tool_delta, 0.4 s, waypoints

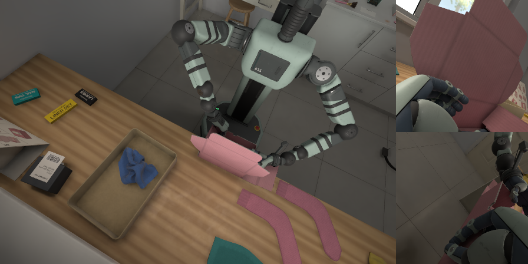R 205 880 460, -7 100 2, 90 7 -42, 0, tips 18 37 103, 18 47 105, 2 51 108, -11 53 102. L 330 841 318, -87 10 48, 49 24 84, 41, tips 16 -14 104, 18 -67 105, 4 -67 105, -8 -68 102. Base. Camera 1664, 10 89 45, 99 -11 0

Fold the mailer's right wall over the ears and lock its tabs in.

R501503494492503499508t494490502i500505501m502501498r500500500 L492502501500500498502t496501500i500500500m500500500r498500500 B500500500
